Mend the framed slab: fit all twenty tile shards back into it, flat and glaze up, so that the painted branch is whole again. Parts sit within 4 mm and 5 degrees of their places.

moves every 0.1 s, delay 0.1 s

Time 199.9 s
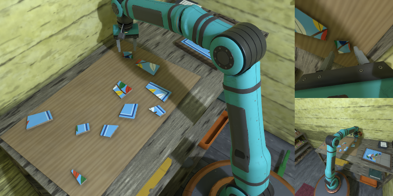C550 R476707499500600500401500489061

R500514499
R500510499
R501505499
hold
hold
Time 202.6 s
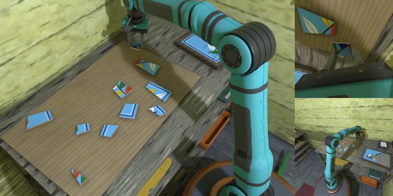C550 R491700505499600500402499521045

R568489521500539499500
R569491522500540499500
R570493522500540499500
R570494522500541499500
R570496522501541499500
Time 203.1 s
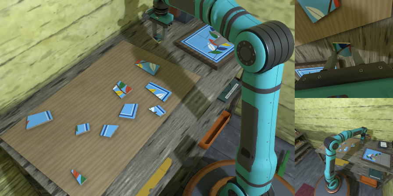C550 R516696513499600499426500567045

R570497522501541499500
R570498522500541499500
R570499522500541499500
R570500523500541499500
R570502523500540499500
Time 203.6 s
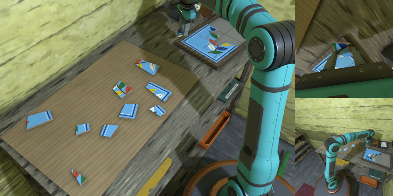C550 R548696524500600500482500598045

R570503522500540500500
R569505522500540500500
R567507521500539499500
R564509520500537499500
R557511518500534499500
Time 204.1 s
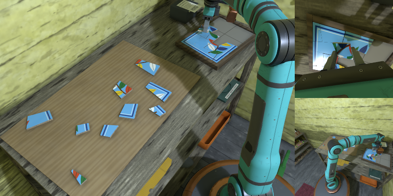C550 R574698533499600500534500594045

R549512515500529499500
R537513511500522499500
R526513508501515500500
R516510504501509500500
R508507501
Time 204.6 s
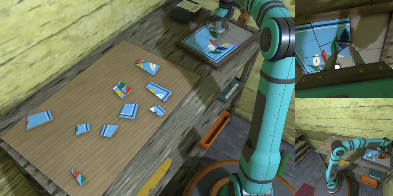C550 R591704539500600500564500577045

hold
R501501499
hold
R500499499
hold
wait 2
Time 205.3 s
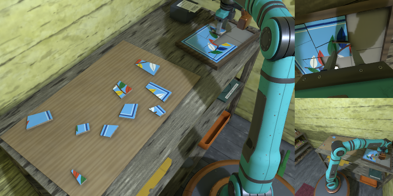C550 R593706540500600500566500575045

hold
R499498498
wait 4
R500500499
R500502499
R500504499
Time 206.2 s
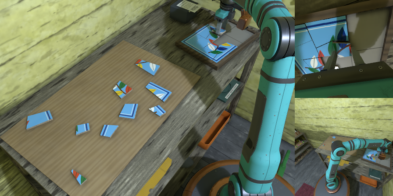C550 R592706539500600500566500575045

R499505499
R498504499
R498503499
R498502499
R498501499
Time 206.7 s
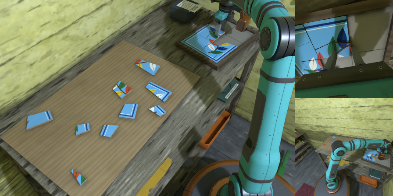C550 R592709539500600500566500575045

hold
hold
hold
R500498499500500500510
R500498499500500500506
hold
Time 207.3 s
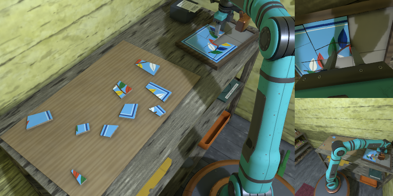C550 R591709539500600500566500575051

hold
R500497499
R500492499
R500486499
R500481498
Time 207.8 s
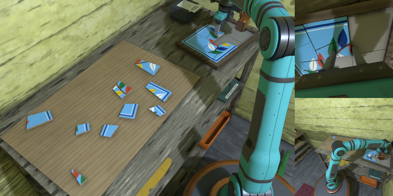C550 R591709540500600500566500575051

R500481498
R500486498
hold
R500496499
hold
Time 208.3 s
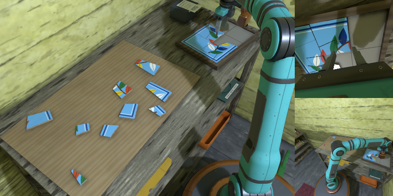C550 R592703539500600500566500575051

hold
hold
R498495497500500500508
R496491494500499500500
R490487487500496500500
R482485478500492500500
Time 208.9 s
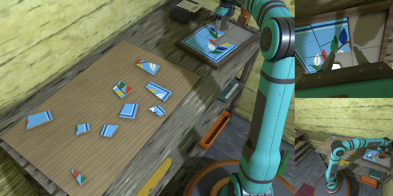C550 R591702539500600500566500575059

R472485466500488500500
R463485456500484500500
R455487447500481500500
R450488441500478500500
R447490437500477500500
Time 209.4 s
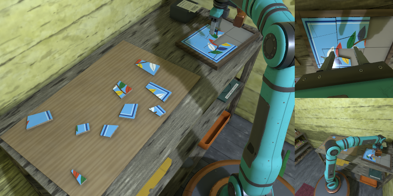C550 R579696525500600500552500586059

R446491435500476500500
R445493435500476501500
R445494435500476501500
R445495435500476501500
R445496434500476500500
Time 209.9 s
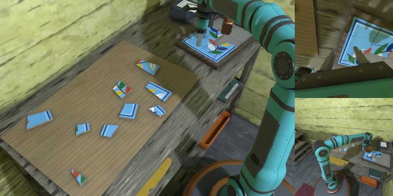C550 R557693499500600500520500598059

R445497434499476500500
R444498434499476500500
R444498434499476501500
R444498434500476501500
R445499434500476501500
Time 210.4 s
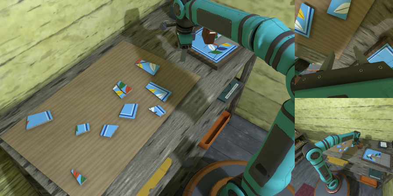C550 R534693472501600500485500599059

R445500434499476501500
R444501435499476501500
R444502435499476501500
R444503435499476500500
R445503434499476500500
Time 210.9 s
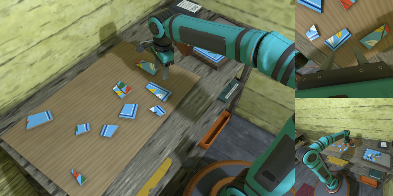C550 R509693442500600501450500586059

R445504434499476501500
R445505435500476501500
R445506435500476501500
R445508436499477501500
R446510438499478501500
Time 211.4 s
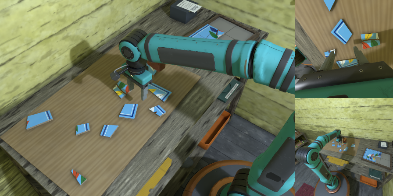C550 R489695418501600501425500567059

R449511441499479501500
R455513447499481501500
R461514455499483500500
R471515466499487500500
R479515476499491501500
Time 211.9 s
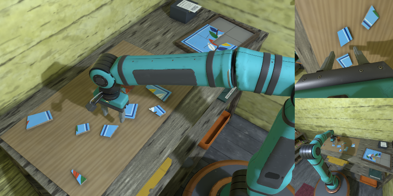C550 R469700394500600501409500542059

R489512486
R495508493
hold
R500501500500500500500
hold
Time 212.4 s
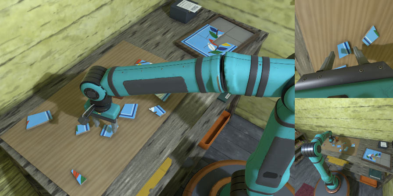C550 R463705388500600500406500534059

R501499500
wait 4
R502499501
hold
R502499501
hold
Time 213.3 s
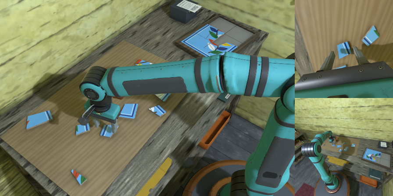C550 R463706388500600500406500534059

hold
R502503500
R503508500
R502513500
R502516500
R501514500
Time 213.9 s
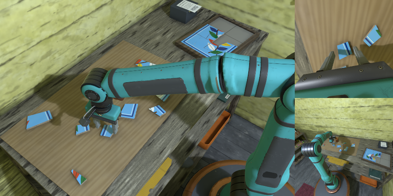C550 R464708388500600500406500534059

R501510500
R501505500
hold
hold
hold
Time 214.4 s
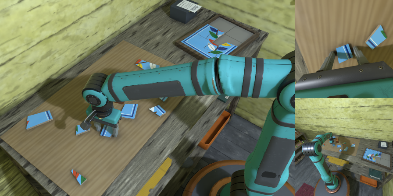C550 R464713388500600500406500534059

R502498500500500500481
hold
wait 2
R501498500
R501495500500500500495
R501490500
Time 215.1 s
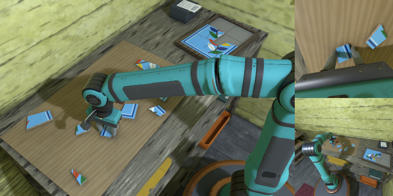C550 R464713388500600500406500534044

R501486500
R501484500
R501488500
hold
hold
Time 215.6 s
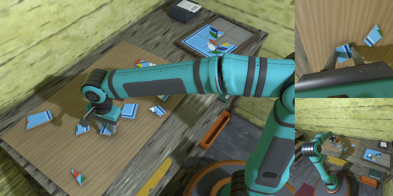C550 R464708388500600500406500534044

R501498500
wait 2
R503495501500499501500
R505491504500498501500
R513487510500494500500
R521485518500490500500
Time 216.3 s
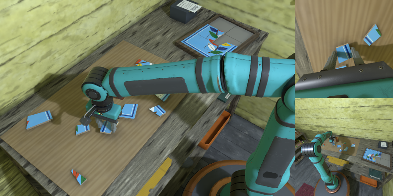C550 R465706389500600500406500533044

R533484528500485500500
R543483537500480500500
R552485545501475500500
R558487551501472500500
R562490554501470500500
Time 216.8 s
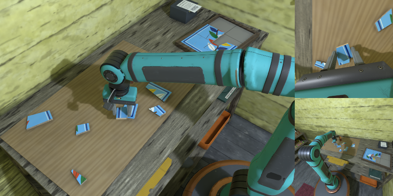C550 R480700402500600500400500507044

R564491556501469500500
R565493556501469499500
R565493556501469499500
R565494556501468499500
R565495556501468500500
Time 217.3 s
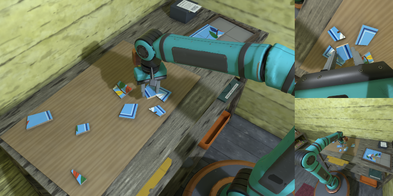C550 R505697426500600499407499464044

R565496557501468500500
R565497557501469499500
R565498557501469499500
R565499557501468499500
R565499557501468499500
